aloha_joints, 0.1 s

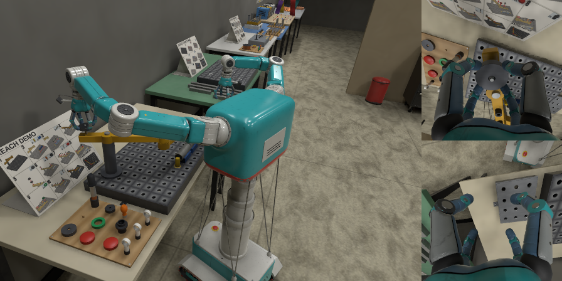R joints 84 83 -65 119 105 -92 -1, 395 -315 180, 0 1 -100, 54 84 1, 80, tips 0 -47 123, 47 0 123, 0 47 123, -47 0 123. L joints 87 81 -64 67 -83 107 1, 492 530 248, -1 0 -100, 100 -10 -1, 48, tips 0 31 123, 31 0 123, 0 -30 123, -30 0 123. Torso joints 379. Base. Camera -593 1094 868, 52 -69 -50, -77 -63 7
[1.512, 1.420, -1.118, 1.170, -1.446, 1.861, 0.020, 0.38, 0.000, 0.031, 0.123, 0.031, 0.000, 0.123, 0.000, -0.030, 0.123, -0.030, 0.000, 0.123, 1.473, 1.442, -1.136, 2.074, 1.838, -1.610, -0.021, 0.64, 0.000, -0.047, 0.123, 0.047, 0.000, 0.123, 0.000, 0.047, 0.123, -0.047, 0.000, 0.123, 0.379, 0.000, 0.000, 0.000]

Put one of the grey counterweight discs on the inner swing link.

[1.504, 1.423, -1.117, 1.178, -1.444, 1.854, 0.024, 0.26, 0.000, 0.016, 0.118, 0.009, 0.003, 0.115, 0.000, -0.011, 0.115, -0.009, 0.003, 0.115, 1.472, 1.443, -1.136, 2.075, 1.838, -1.610, -0.021, 0.64, 0.000, -0.047, 0.123, 0.047, 0.000, 0.123, 0.000, 0.047, 0.123, -0.047, 0.000, 0.123, 0.379, 0.000, 0.000, 0.000]
